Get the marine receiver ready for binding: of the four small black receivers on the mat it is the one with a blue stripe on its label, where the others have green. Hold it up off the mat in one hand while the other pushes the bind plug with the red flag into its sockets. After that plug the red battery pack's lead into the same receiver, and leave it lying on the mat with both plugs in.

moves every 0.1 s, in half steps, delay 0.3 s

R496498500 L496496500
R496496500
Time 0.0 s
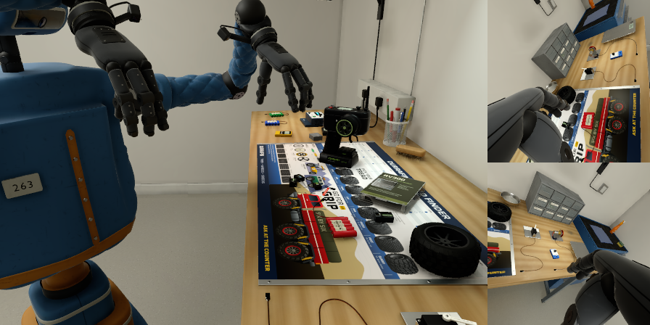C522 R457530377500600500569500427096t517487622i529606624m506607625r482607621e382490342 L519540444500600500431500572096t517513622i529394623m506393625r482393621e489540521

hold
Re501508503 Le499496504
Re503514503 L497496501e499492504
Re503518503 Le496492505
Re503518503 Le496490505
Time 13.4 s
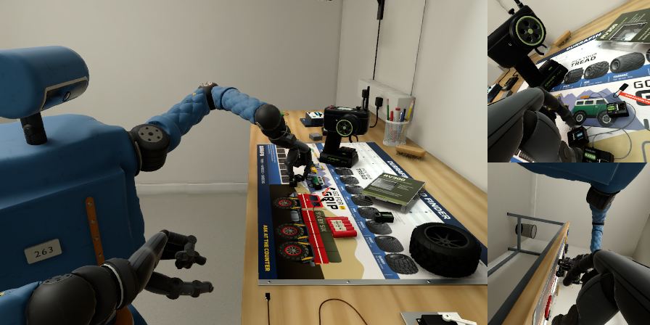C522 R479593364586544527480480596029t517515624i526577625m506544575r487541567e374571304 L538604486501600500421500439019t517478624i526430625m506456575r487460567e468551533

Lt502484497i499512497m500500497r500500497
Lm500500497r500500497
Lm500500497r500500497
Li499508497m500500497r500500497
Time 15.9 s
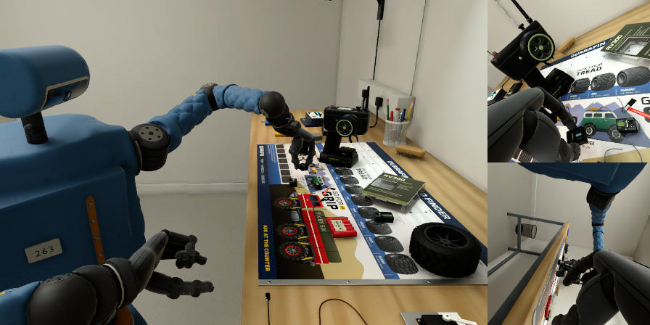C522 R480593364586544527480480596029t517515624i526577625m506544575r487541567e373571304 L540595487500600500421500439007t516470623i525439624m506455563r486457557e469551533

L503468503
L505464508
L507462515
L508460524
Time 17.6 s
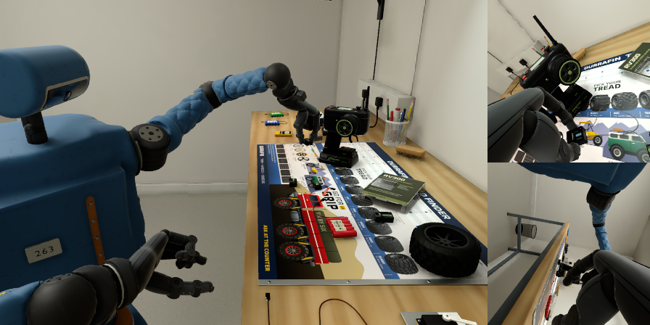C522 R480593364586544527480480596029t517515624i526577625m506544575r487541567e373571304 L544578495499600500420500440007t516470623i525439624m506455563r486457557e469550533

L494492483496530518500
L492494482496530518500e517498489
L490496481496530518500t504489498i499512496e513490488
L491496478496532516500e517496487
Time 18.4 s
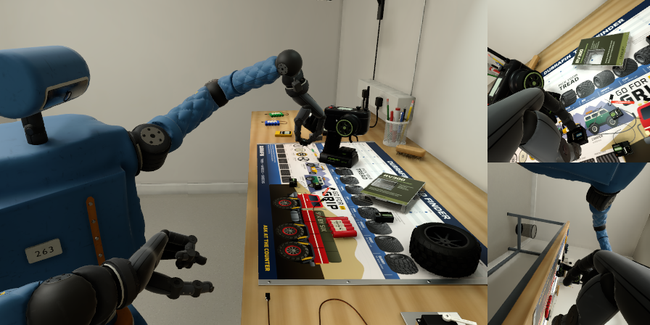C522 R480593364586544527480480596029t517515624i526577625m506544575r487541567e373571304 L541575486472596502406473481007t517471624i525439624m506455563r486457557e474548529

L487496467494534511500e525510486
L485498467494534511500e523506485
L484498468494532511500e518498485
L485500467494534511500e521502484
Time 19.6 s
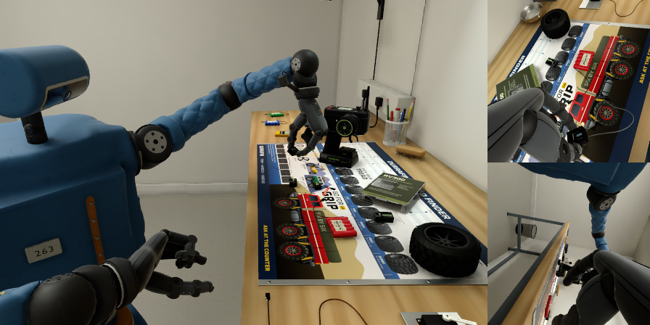C522 R479593364586544527480480596029t517515624i526577625m506544575r487541567e373571304 L533576464457588519430454554007t517471624i525439624m506455563r486457557e486548520

L479500458490534505500
L480500456489534502500
L480502456489534502500
L478504456490534503500
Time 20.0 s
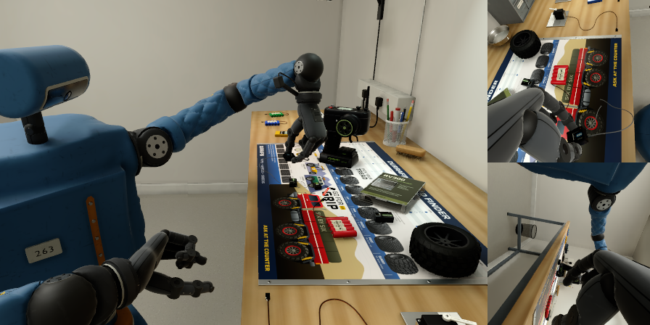C522 R480593364586544527480480596029t517515624i526577625m506544575r487541567e373571304 L529577455459587526449455573007t517471624i525439624m506455563r486457557e490549516

L478504456489534502500
L478502456489534502500
L480502456489534502500e515488471
L480504456487534501500
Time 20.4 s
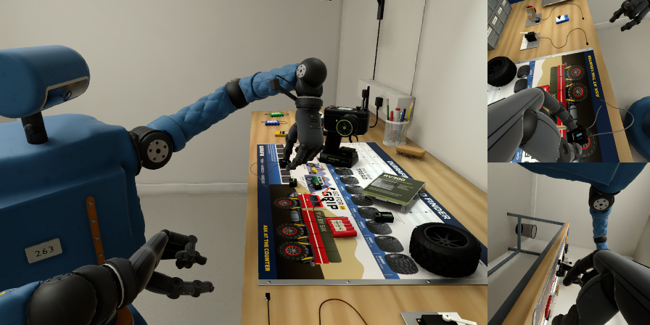C522 R480593364586544527480480596029t517515624i526577625m506544575r487541567e373571304 L526578445464589529471460587007t517471624i525439624m506455563r486457557e492545512

L480506456487532500500
L478504456487532500500t502488496i499511496
L479504454487534500500
L481506454487534500500
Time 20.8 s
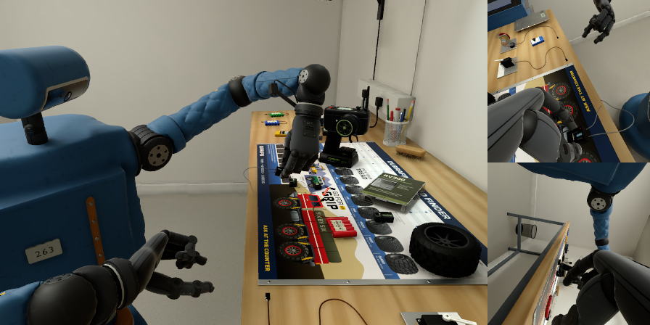C522 R480593364586544527480480596029t517515624i526577625m506544575r487541567e373571304 L522580434472591530498468595007t517471624i525439624m506455563r486457557e495542505

L480508456485532499500
L479508458485532499500
L479508458485534499500
L482510457486534497500
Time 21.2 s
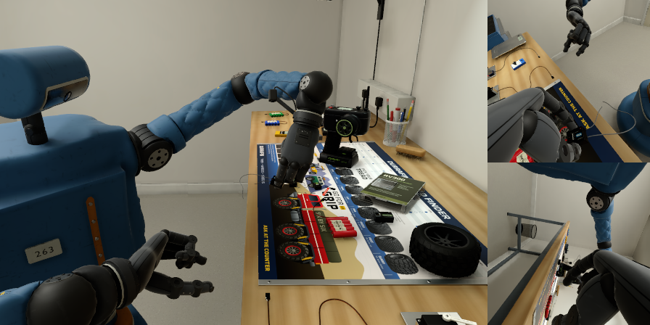C522 R480593364586544527480480596029t517515624i526577625m506544575r487541567e373571304 L519582425479594528520476595007t516471623i525439624m506455563r486457557e497539500

L484510458486532497500
L483510460486532497500
L483512460484532496500
L484514462484532496500
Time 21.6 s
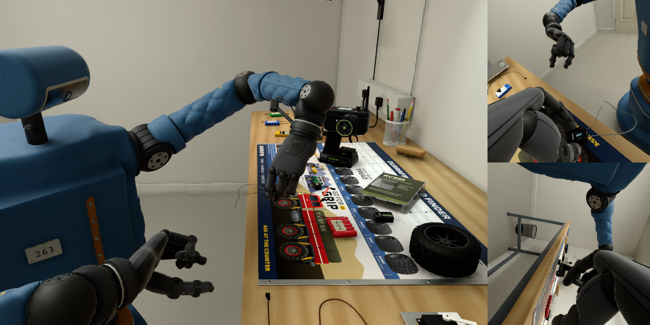C522 R480593364586544527480480596029t517515624i526577625m506544575r487541567e373571304 L515585415487596523544485589007t516471623i525439624m506455563r486457557e500538493

L485514465484532496500
L486514463482532496500
L487516465482532496500
L489520466484530496500
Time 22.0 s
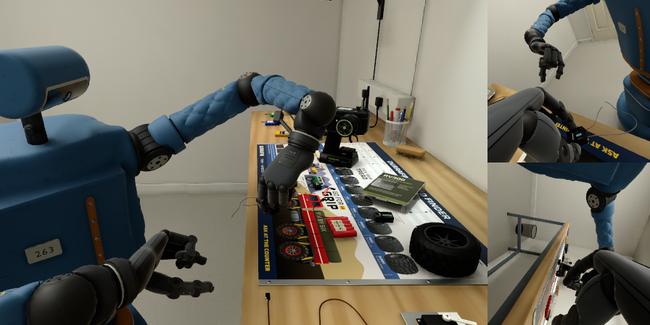C522 R480593364586544527480480596029t517515624i526577625m506544575r487541567e373571304 L513588406494599514564493576007t516471623i525439624m506455563r486457557e503538486

L490528462487524495500
L493534461491518497500
L496536464494510498500
L498536471
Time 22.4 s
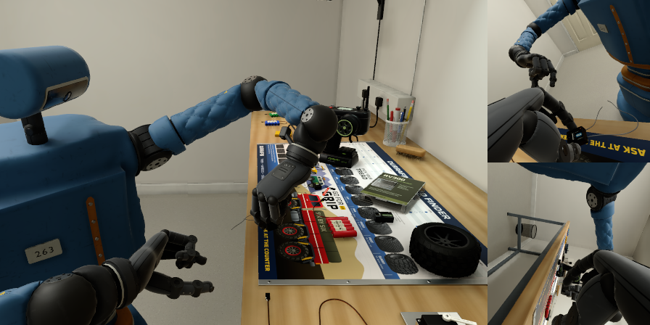C522 R480593364586544527480480596029t517515624i526577625m506544575r487541567e373571304 L511593397499600503580499560007t516471623i525439624m506455563r486457557e505540479

L497528484
L500516496
L497508501
L497504501
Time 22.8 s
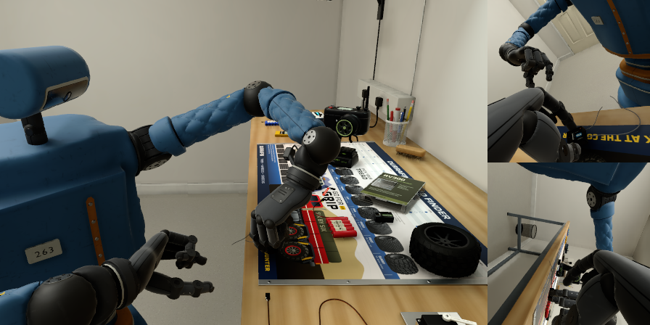C522 R480593364586544527480480596029t517515624i526577625m506544575r487541567e373571304 L510601390500600500584500554007t516471623i525439624m506455563r486457557e507542472

L497502501
hold
hold
hold
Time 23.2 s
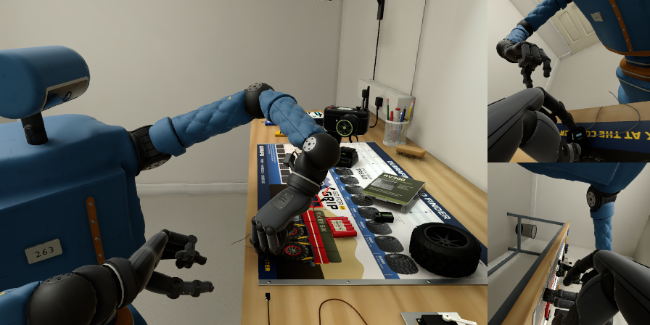C522 R480593364586544527480480596029t517515624i526577625m506544575r487541567e373571304 L511604390500600500584500555007t516471623i525439624m506455563r486457557e508543471

Lt501494499i499506498
Lt501500500i500501500
Lt500501500i500499500
Lt500501500i500498500
Lt500502500i500498500
Lt500502500i500497500
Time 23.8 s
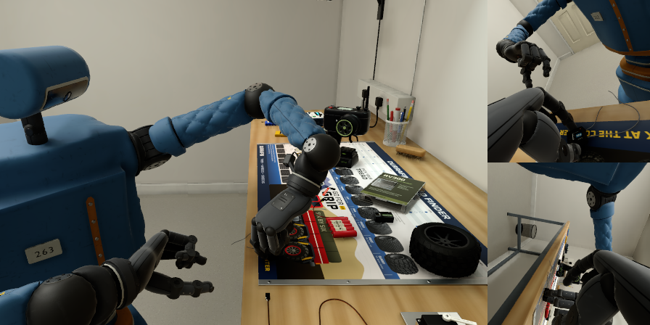C522 R480593364586544527480480596029t517515624i526577625m506544575r487541567e373571304 L511604390500600500584500555008t516472623i525439624m506455563r486457557e508543471

Lt501508500i501491500m500501504r500501504
Lt501511500i501488501m500500506r500501505
Li501489501m500499507r500501505
Lm500500506r500501505
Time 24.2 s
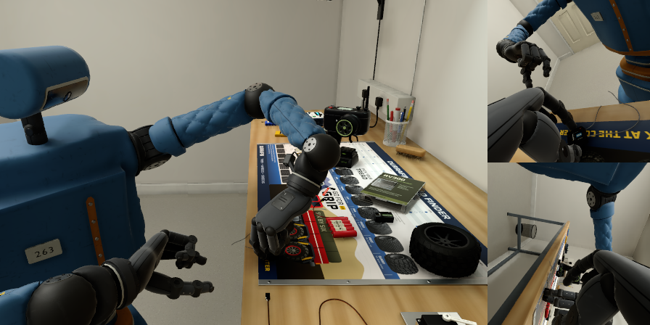C522 R480593364586544527480480596029t517515624i526577625m506544575r487541567e373571304 L511604390500600500584500555012t516474623i525436624m506455563r486457557e508543471

Lm500500505r500501505
Lm500501504r500501504
hold
hold
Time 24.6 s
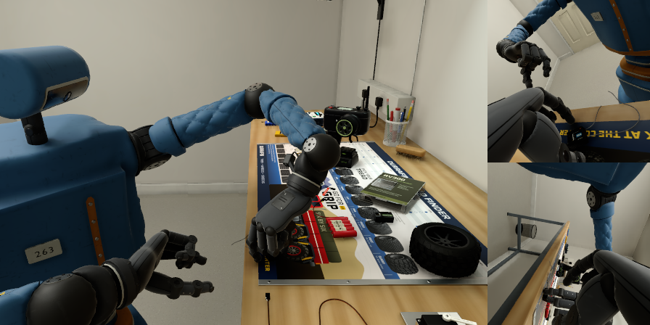C522 R480593364586544527480480596029t517515624i526577625m506544575r487541567e373571304 L511604390500600500584500555028t517484623i526424625m506455571r487459563e508543471

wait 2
L497484501t500505500i500494500
L497472501t500511500i501489500
L496458500t500512500i501488500
L496452500e500498494
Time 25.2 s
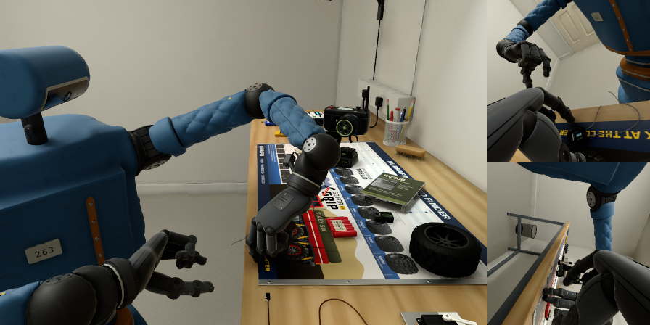C522 R480593364586544527480480596029t517515624i526577625m506544575r487541567e373571304 L511604390500600500584500555029t517485623i526423625m506456574r487460567e508543471

L501458503500488500500e500500506
L506472507502474501500e499500515
L506480507500468500500e494492523
L506488507500466500500e495498526
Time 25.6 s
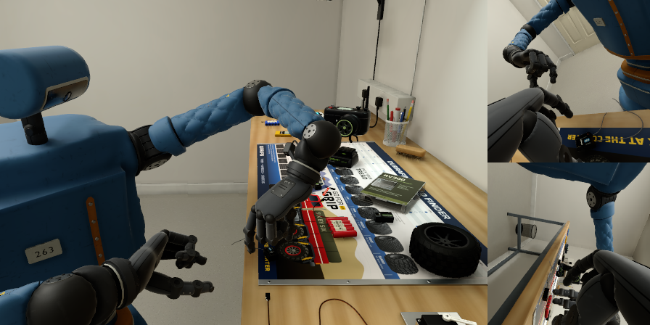C522 R479593364586544527480480596029t517515624i526577625m506544575r487541567e373571304 L511595390500600500583500556047t517497623i527410625m506456574r487460567e507541473

L508488507500464500500e494498528
R502496505 L510490508500464500500
R526492527 L509490510500466500500
R550488548 L511492510500466500500
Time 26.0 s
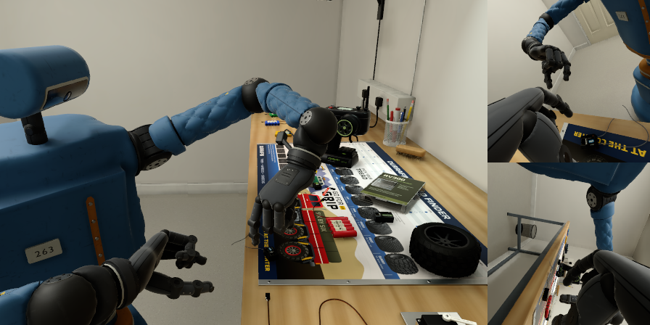C522 R480593364586544527480480596029t517515624i526577625m506544575r487541567e373571304 L512592391500600500569500572048t517498623i528410625m506456574r487460567e506541478

R563488562 L515492512501464498500
R564488562 L513490511501464498500
R563490562 L513490511498466499500
R561496561 L515492512498466499500
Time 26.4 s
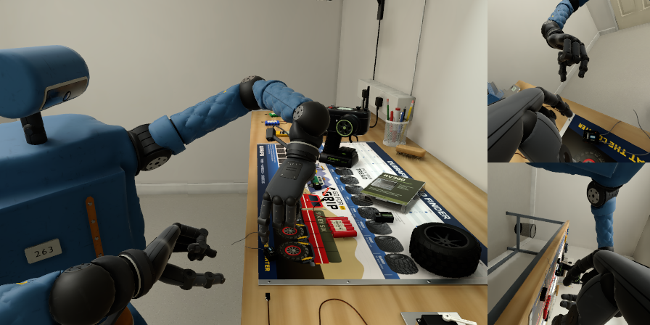C522 R486592370585544527480480596029t517515624i526577625m506544575r487541567e380570307 L515591393499600500548500588048t517498623i528410625m506456574r487460567e504540485

R558506558 L517494513500464500500
R552514551 L517494513500464500500
R534524534 L517492513501466498500
R516530519 L516492514501466498500
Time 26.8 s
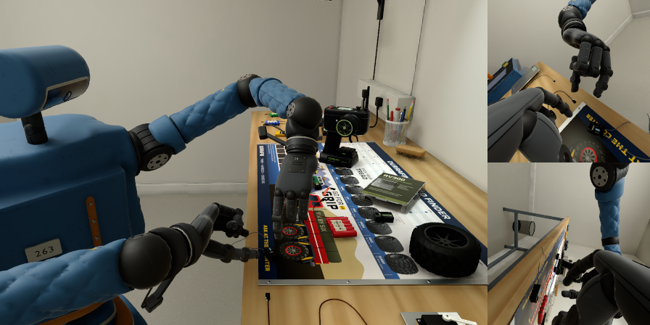C522 R500591383585544527480480596029t517515624i526577625m506544575r487541567e396569318 L519589395500600500522500597048t517498623i528410625m506456574r487460567e502539491

R504520506 L516494514500464500500
R499504502 L518496515500464500500
L520496516500464500500
L519496513500466500500
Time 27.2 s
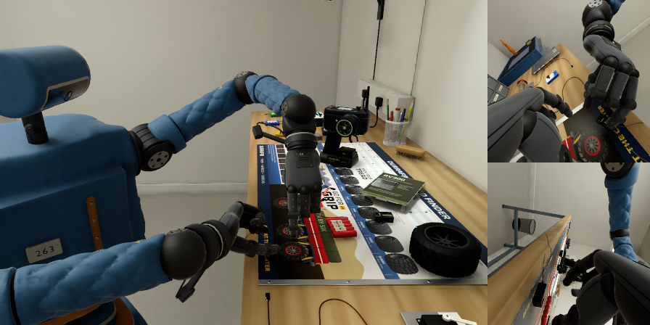C522 R509596391585544527480480596029t517515624i526577625m506544575r487541567e404573327 L524589398500600500496500600048t517498623i528410625m506456574r487460567e499538495

L519496513503466499500e485470494
L518496515503464499500e484466492
L518494515500464500500e486470493
L520496516500466500500
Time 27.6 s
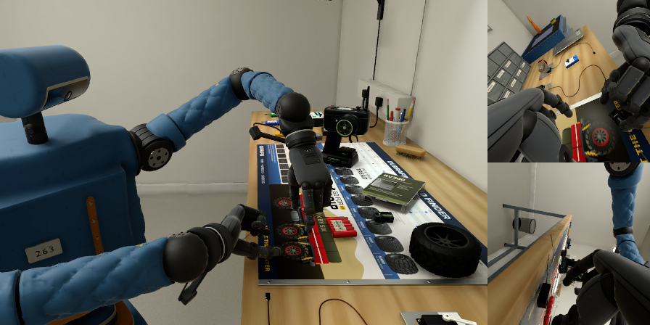C522 R510597392586544527480480596029t517515624i526577625m506544575r487541567e404574327 L529589402500600500466500594048t517498623i528410625m506456574r487460567e495533498

L520498516501466498500
L519498513501464498500
L519498513500464500500
L518498515500464500500
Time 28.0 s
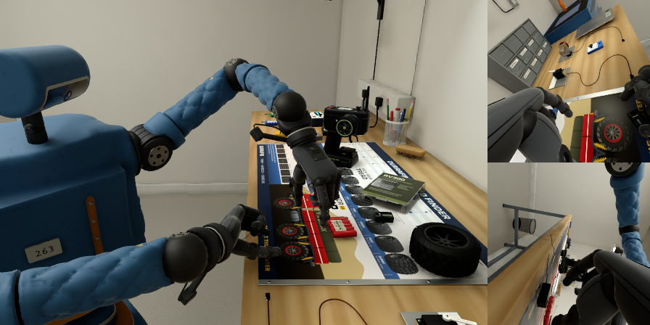C522 R509597392586544527480480596029t517515624i526577625m506544575r487541567e404574327 L534588405500600500445500583048t517498623i528410625m506456574r487460567e492529497

L518498515501464498500
L517498513501466498500
L517500513500466500500e499486474
L517502513500464500500e508498479
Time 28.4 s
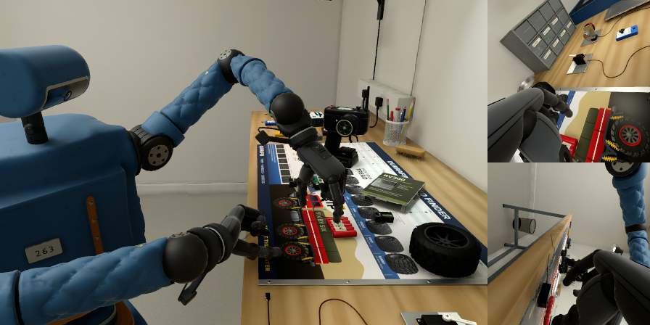C522 R510597392586544527480480596029t517515624i526577625m506544575r487541567e404574327 L538589408500600500424500565048t517498623i528410625m506456574r487460567e489522494

L517502513500464500500e513504481
L515502512501464498500e513506481
L513502511501464498500e510500474
L511502510500466500500e510500472
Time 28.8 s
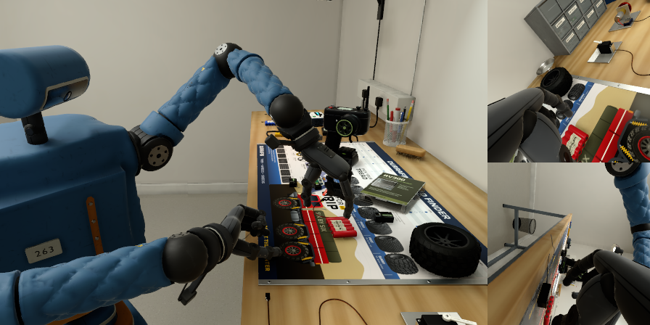C522 R509597392586544527480480596029t517515624i526577625m506544575r487541567e404574327 L543589411500600500410500543048t517498623i528410625m506456574r487460567e488519490

L510500508500466500500e515506476
L509504510500464500500e522514476
L509506510500464500500e522516476
L510506508500466500500e522516476
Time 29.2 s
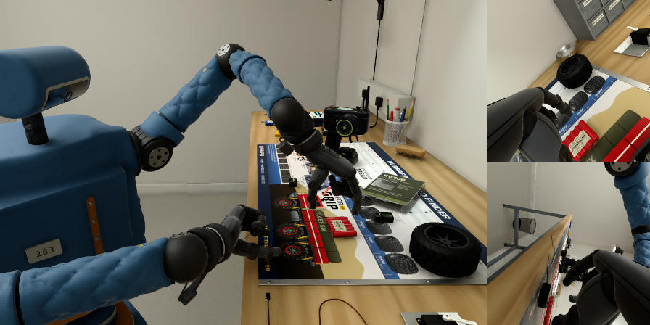C522 R510597392586544527480480596029t517515624i526577625m506544575r487541567e404574327 L547590413500600500401500517048t517498623i528410625m506456574r487460567e490519487

L508514507500476500500e522522480
L508520507501484498500e518520485
L506514507
L499502502500498500500
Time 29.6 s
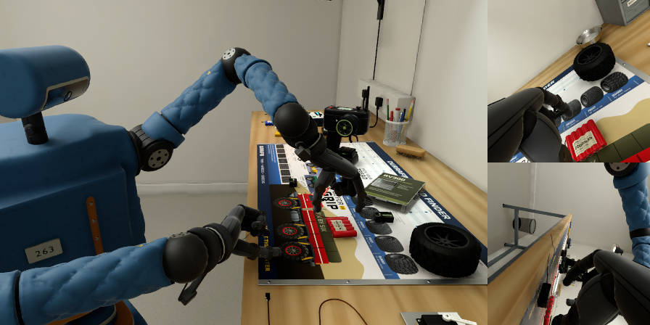C522 R510597392586544527480480596029t517515624i526577625m506544575r487541567e404574327 L549592415500600500400500490048t517498623i528410625m506456574r487460567e494522483

hold
hold
R496512499498494499500 L497514501
R496524499499488497500 L497532501
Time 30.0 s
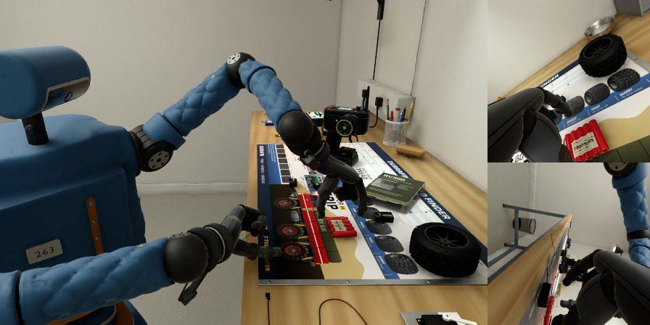C522 R510597392586544527480480596029t517515624i526577625m506544575r487541567e404574327 L551596416500600500401500483048t517498623i528410625m506456574r487460567e496525482

R496524499 L497532501
R496516500 L496522500
R496508500 L495512502
R497506501 L496506500
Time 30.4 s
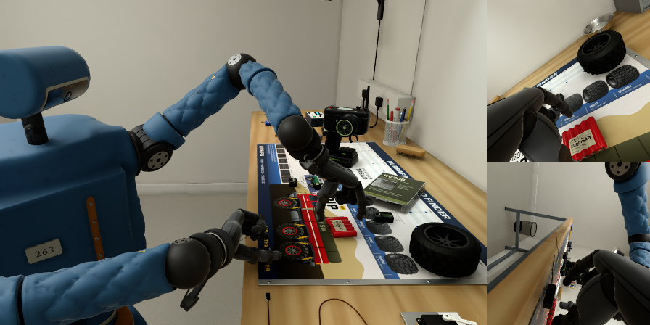C522 R509601391584543531475481595029t517515624i526577625m506544575r487541567e405578329 L551601416500600500401500483048t517498623i528410625m506456574r487460567e497526481

R497502501
hold
L497496501
hold
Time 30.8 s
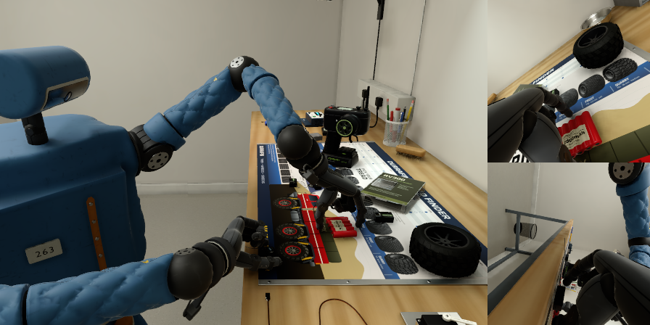C522 R509603391585543531475481595029t517515624i526577625m506544575r487541567e405579329 L551603416500600500401500483048t517498623i528410625m506456574r487460567e498527481

Rt500505500i500496500 Lt500496500i500502500
R496498500499498502500t500510500i499491500 L497496501t500491500i499507500
Rt500513500i499487500 Lt500487500i499511500
R496500500t501504499i500496499r500500499 Li499511500
Rt501512497i499488496m500500498r500500498 Li500505500r500500499
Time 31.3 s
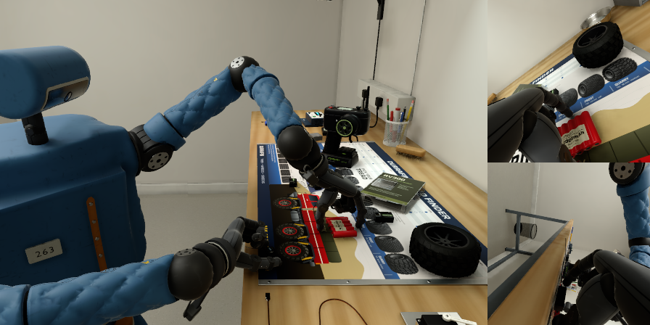C522 R509603391584543532474481595025t517518624i526575625m506544575r487541567e405579329 L551604416500600500401500483046t517496623i527411625m506456574r487460567e498527481

R498500499t502522494i498479493m500500497r500500497 Lt501486499i499514498m500500497r500500497
Rt503527491i498474490m500500497r500500497 Lt502476496i498522495
Rm500500497r500500497 Lt502475495i498524494m500500497r500500497
Rm500500497r500500497 Lm500500497r500500497
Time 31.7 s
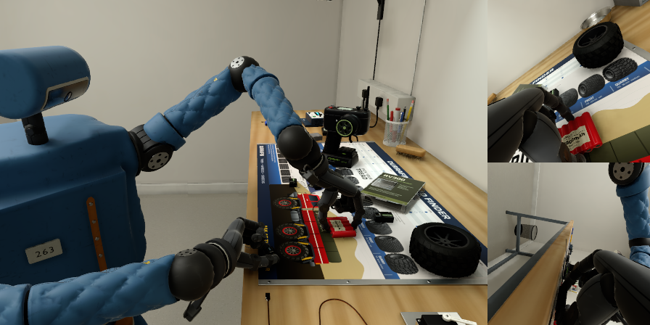C522 R509604391584544532474481595012t516527623i525567624m506544574r487541566e405579329 L551604416500600500401500483030t517485623i526421625m506456574r487460566e498527481

Rt505524492m500500497r500500497 Lt503482497i498517497m500500497r500500497
Rm500500497r500500497 Lt504488498i499513498m500500497r500500497
Ri498474490m500500497r500500497 Lt504491499i499509499m500500497r500500497
Lt504494499i500507499m500500497
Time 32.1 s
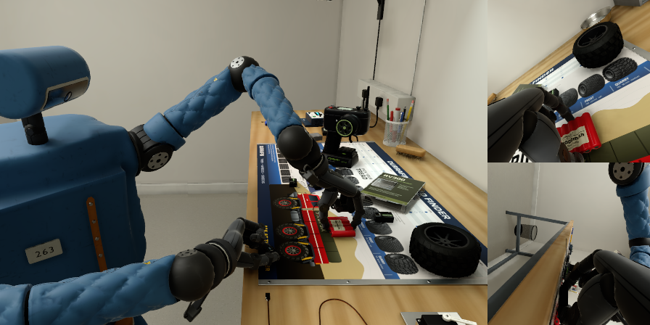C522 R509604391584544532474481595010t513529623i525566625m506544570r487541562e405579329 L551604416500600500401500483027t514483623i526423625m506456570r487460562e498527481

Rt507524492m500500497r500501498 Lt503495500i500505500m500500497r500499498
Lt502496500i500504500m500500499r500499500
R496494499 L492496499500496500500t501497500i500503500m500500502r500499502
R496490499m500501498r500501499 L487496495500490500500m500500503r500500503
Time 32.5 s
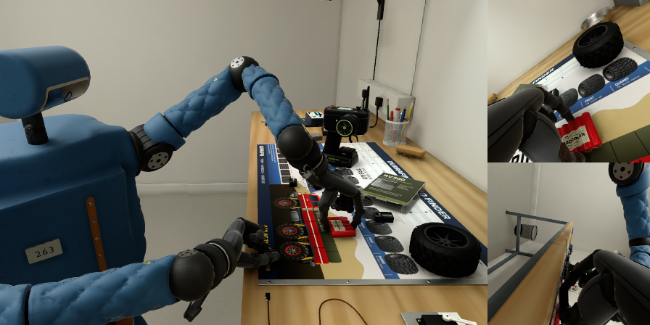C522 R509604391584544532474481595009t512529623i525566625m506544566r487541559e405579329 L551604416500600500401500483029t517484623i526422625m506456566r487459559e498527481

R497484501 L479498492500484500500t500496500m500500503
R497478503 L474498490500480500500t500495499i499505499e506498472
R495474502 L468496488500476500500t500494499i499506499e510506472
R496474500 L466498488500472500500t501492499i499509499m500500498r500500499e513512471
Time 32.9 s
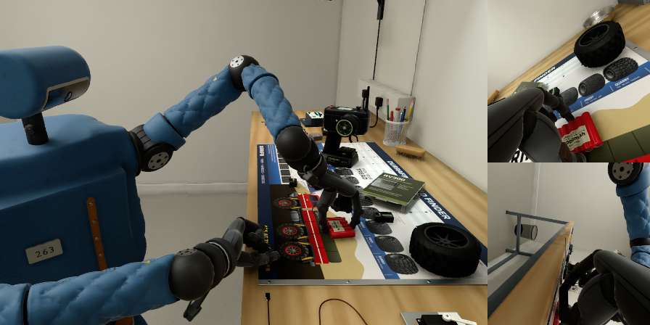C522 R509603391584544532474481595010t512529623i525566625m506544564r487542557e405579329 L550604415500600500402500478030t517485624i526421625m506456568r487459561e498526480

R498476499 L469496486500474500500t501490499i499510499m500500497r500499497e513514471
R498478499 L474496488500480500500e508506473
L483496494500488500500t501491499i499508499m500500497r500499497e503500480
R496492500 L492496499t502493500i500507499m500499498
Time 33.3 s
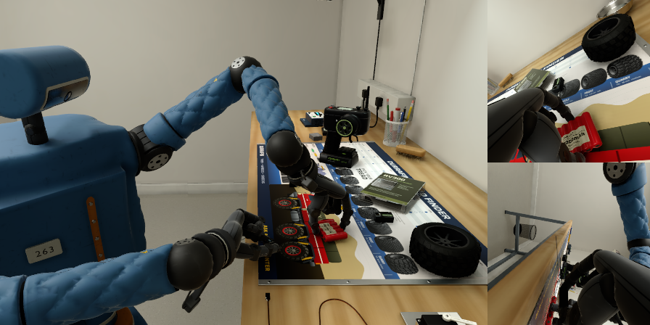C522 R509598391584544532474481595010t512529623i525566625m506545563r486542557e405576329 L543604413500600500408500460029t516484623i526422625m506456568r487459561e499527475

Lt502494500i500506499m500499499r500500499
Lt502495500i500505500m500500501r500501501
Li499504500m500500503r500501503
hold
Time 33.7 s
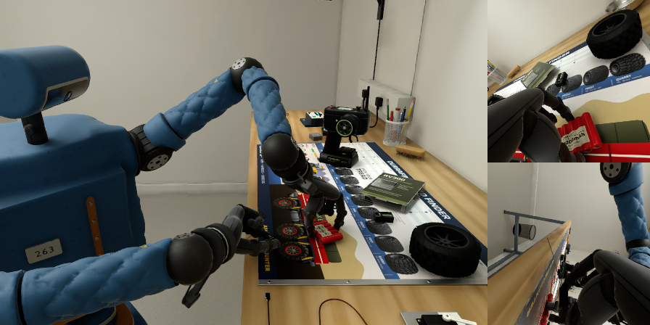C522 R509596391584544532474481595010t512529623i525566625m506545563r486542557e405574329 L541604411500600500412500453029t516484624i526422625m506456564r486458557e500527472

Lm500500502
Lt501496499r500500501
Li500504499m500501502r500500501
Lt501496500r500500501
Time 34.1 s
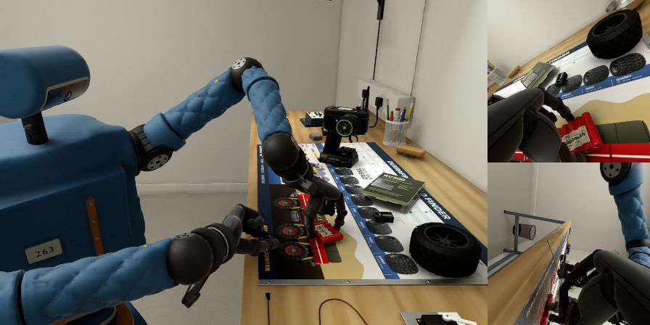C522 R509596391584544532474481595010t512529623i525566625m506545563r486542557e405574329 L541603412500600500412500453030t517485624i526422625m506455567r487459560e500527472

Lt501498500i500500501
Lt500506502i500493502m500500502r500501501
Lt500517501i502481501m500500503r500501503
Lt500523499i502478498m500500505r500501504
Lt500519498r500500505
Lt500513497i501492497
hold
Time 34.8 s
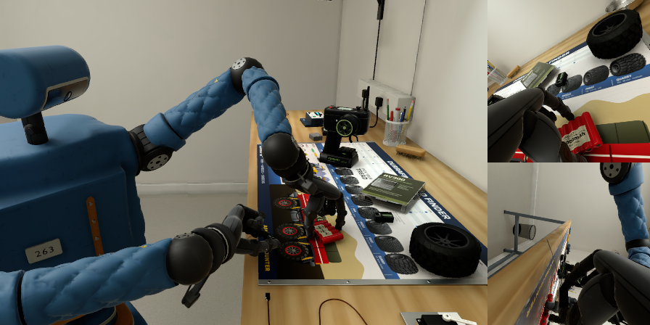C522 R509596391584544532474481595010t512529623i525566625m506545563r486542557e405574329 L541604412500600500412500453041t517492625i527412627m506457571r487459562e500527472

hold
hold
hold
hold
